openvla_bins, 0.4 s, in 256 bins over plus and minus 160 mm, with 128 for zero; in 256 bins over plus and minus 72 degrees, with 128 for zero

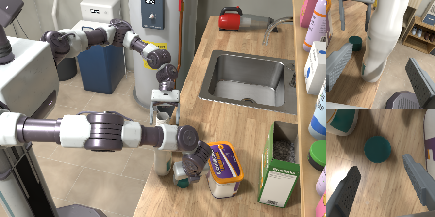R 82 251 1160, -8 49 87, 97 -16 19, 70. L 5 54 1253, -6 86 -50, -100 -3 5, 90. Camera 1925, -1 -75 -66

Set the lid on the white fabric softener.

127 129 133 128 128 128 172 128 134 124 128 128 128 220
